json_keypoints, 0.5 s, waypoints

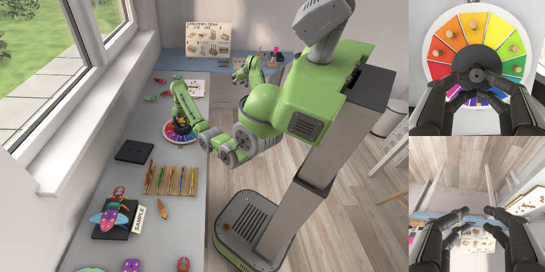R 527 -463 147, 51 -40 -76, 62 79 0, 25, tips 18 -21 146, 18 20 146, -18 20 146, -18 -20 147. L 571 40 51, 0 0 -100, -85 -53 0, 19, tips 19 17 146, 18 -18 145, -18 -5 141, -18 5 141. Base. Camera -72 652 840, 44 -56 -70, -78 -63 2
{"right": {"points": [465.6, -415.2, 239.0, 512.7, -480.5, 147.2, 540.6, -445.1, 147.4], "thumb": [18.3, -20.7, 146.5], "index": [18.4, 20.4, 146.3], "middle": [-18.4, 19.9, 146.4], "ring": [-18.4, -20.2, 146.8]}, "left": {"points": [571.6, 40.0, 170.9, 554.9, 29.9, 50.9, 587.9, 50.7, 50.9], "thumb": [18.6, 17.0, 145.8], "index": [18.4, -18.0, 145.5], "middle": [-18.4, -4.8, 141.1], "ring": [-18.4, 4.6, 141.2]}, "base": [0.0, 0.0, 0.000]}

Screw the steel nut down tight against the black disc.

{"right": {"points": [465.1, -414.8, 239.3, 512.9, -479.9, 147.7, 540.5, -443.8, 147.7], "thumb": [18.1, -21.4, 146.6], "index": [18.4, 21.2, 146.5], "middle": [-18.4, 20.6, 146.5], "ring": [-18.4, -20.5, 146.6]}, "left": {"points": [588.8, 41.3, 172.9, 577.5, 45.8, 52.9, 599.7, 36.9, 52.9], "thumb": [18.7, -14.0, 128.8], "index": [18.4, 24.0, 119.5], "middle": [-18.4, 23.2, 122.2], "ring": [-18.4, -24.3, 122.3]}, "base": [0.1, -0.3, 0.000]}
